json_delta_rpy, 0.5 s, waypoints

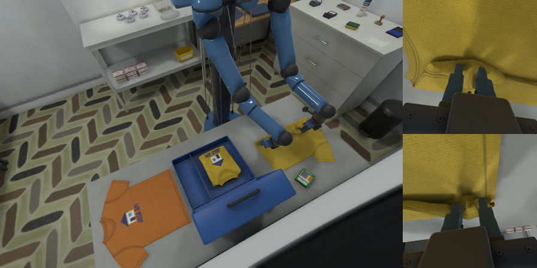R 510 -95 814, -49 3 -87, -5 -100 0, 28. L 569 181 817, -20 1 -98, -5 -100 0, 22. Base. Camera 875 -653 1823, -51 21 -83, 48 87 -8

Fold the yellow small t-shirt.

{"right": {"position": {"x": 81.2, "y": -3.5, "z": 38.0}, "rotation": {"roll": -2.3, "pitch": -32.3, "yaw": 0.5}}, "left": {"position": {"x": 80.0, "y": -4.5, "z": 40.7}, "rotation": {"roll": -1.2, "pitch": -29.2, "yaw": 0.2}, "grip": 0.30}, "base": {"forward": 0.0, "left": 0.1, "turn_left": 0.0}}
